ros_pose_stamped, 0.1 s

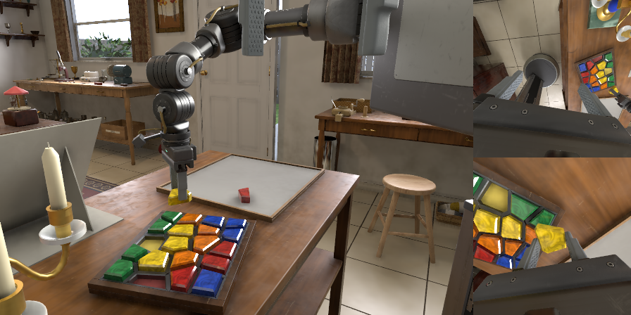R 509 -357 88, 0 0 -100, 27 -96 0, 49. L 401 148 418, 0 0 -100, 49 -87 0, 110. Base. Camera 506 419 406, -17 -94 -29, -98 18 0
right_pose: {position: {x: 0.5088, y: -0.3571, z: 0.0879}, orientation: {x: 0.991, y: 0.136, z: -0.001, w: 0.001}}
right_gripper: {position: 0.0493}
left_pose: {position: {x: 0.4010, y: 0.1483, z: 0.4185}, orientation: {x: 0.967, y: 0.253, z: 0.001, w: 0.001}}
left_gripper: {position: 0.1100}
base: {forward: 0.0000, left: 0.0000, turn_left: 0.000}

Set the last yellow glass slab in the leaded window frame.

right_pose: {position: {x: 0.5361, y: -0.3056, z: 0.0837}, orientation: {x: 0.951, y: 0.310, z: 0.003, w: -0.002}}
right_gripper: {position: 0.0396}
left_pose: {position: {x: 0.4009, y: 0.1484, z: 0.4183}, orientation: {x: 0.967, y: 0.253, z: 0.001, w: 0.001}}
